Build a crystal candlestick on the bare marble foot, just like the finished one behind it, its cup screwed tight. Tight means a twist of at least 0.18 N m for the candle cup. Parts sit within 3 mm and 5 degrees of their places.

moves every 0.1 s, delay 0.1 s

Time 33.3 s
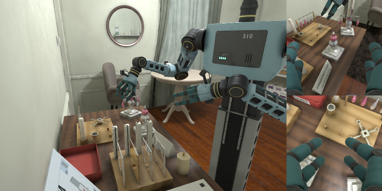C519 R465579480458581460432500573038t519472631i519527631m481527631r481474631e557554536 L543561433428537559563500578112t519566631i519434631m481434631r481566631e652567383

R444507507503542497500
R454514506501542500500
R463519504500542503500
R470524503500542506500
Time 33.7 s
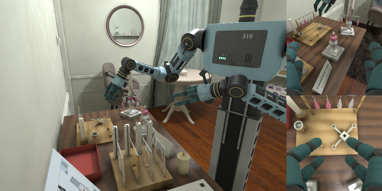C519 R446582483449584485471500596040t519472631i519528631m481528631r481472631e540556528 L543561433428537559563500578112t519566631i519434631m481434631r481566631e652567383

R474526502500542507500e487514464
R476531502501540508500
R476536502501538507500
R479538502502531506500
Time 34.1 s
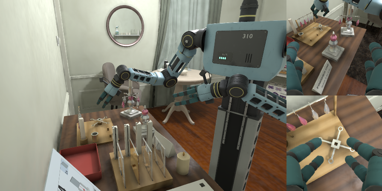C519 R437591485442581510517500599040t519472631i519528631m481528631r481472631e536560516 L543561433428537559563500578112t519566631i519434631m481434631r481566631e652567383

R483534502502521505500
R490525501502512503500
R496514501501505502500
hold
